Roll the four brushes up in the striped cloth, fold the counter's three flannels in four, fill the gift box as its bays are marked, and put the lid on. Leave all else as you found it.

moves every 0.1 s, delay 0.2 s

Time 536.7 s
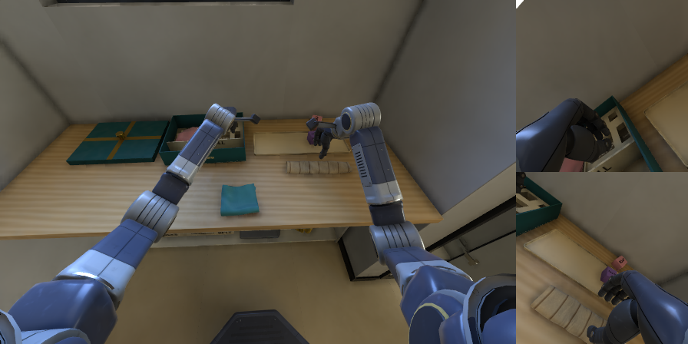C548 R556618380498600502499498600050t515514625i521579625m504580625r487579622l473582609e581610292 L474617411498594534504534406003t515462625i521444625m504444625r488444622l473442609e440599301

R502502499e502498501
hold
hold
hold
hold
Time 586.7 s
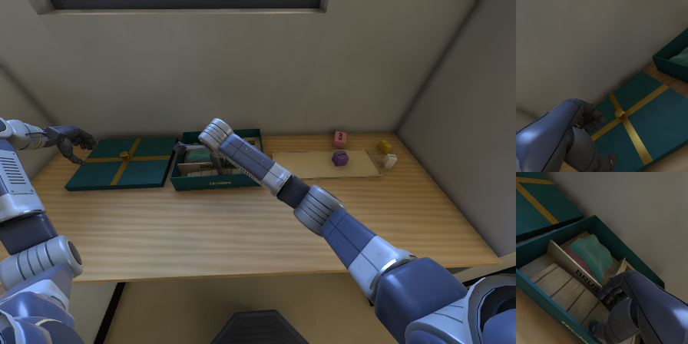C548 R466629367502600493478507597037t515522624i521573625m504576625r487574622l473576610e536598306 L363607361499599513505513401050t515486624i521421625m504421625r487421622l473418609e398602275

R501497500t500494500i500502500r500502500l500502499
R501497499m500503500
R501496499t501495500m500502500
R501494499m500501500
R501492499m500498500
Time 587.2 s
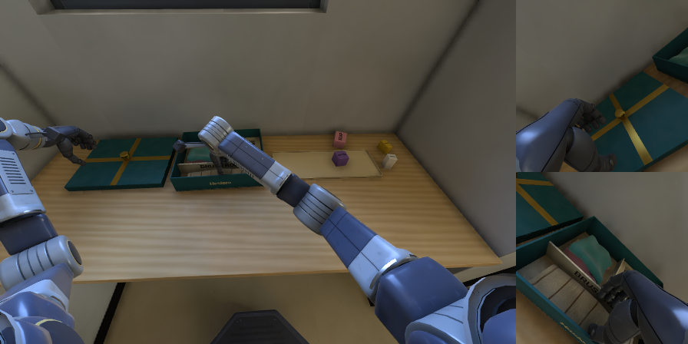C548 R466628367502600493478508597045t515517624i521576625m503580625r487577622l473579609e536598306 L363607361499599513505513401050t515486624i521421625m504421625r487421622l473418609e398602275

R501489498t500498500m501496500
R501486498t500501500
R501483499t500503500
R501479498m500499500
R501477497
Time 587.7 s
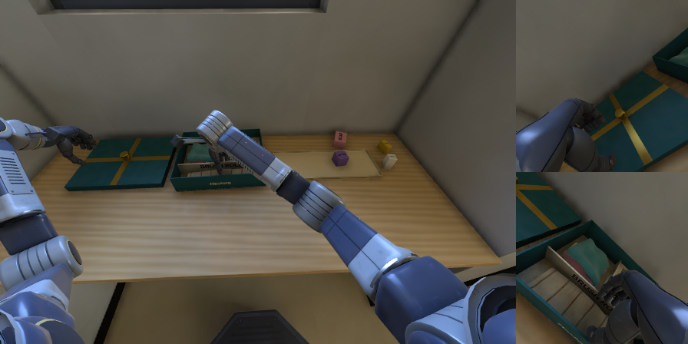C548 R466622367502600493478507597047t515514624i521576625m504577625r487577622l473579609e535595307 L363607361499599513505513401050t515486624i521421625m504421625r487421622l473418609e398602275

R501478497
R502482498
R502487498
R501493498
hold
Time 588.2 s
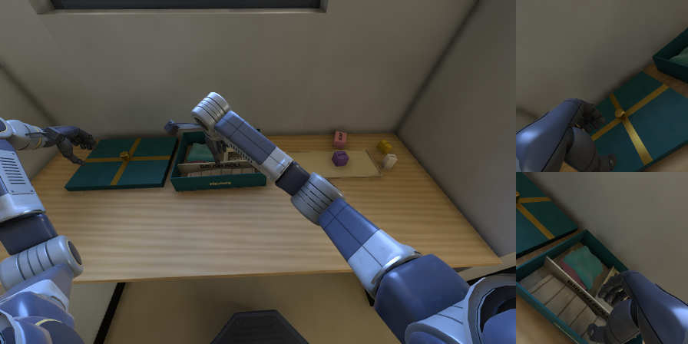C548 R466612366502600493478507597045t516517624i521576625m504577625r487577622l473579609e534591309 L363607361499599513505513401050t515486624i521421625m504421625r487421622l473418609e398602275

hold
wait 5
Ri500502500
Rt499494501i501509502m500505501r500494498l500499500
Rt499483501i502519501m501514501r501480487l502485497
Rt500476500i502522500m501524501r502464465l506464482
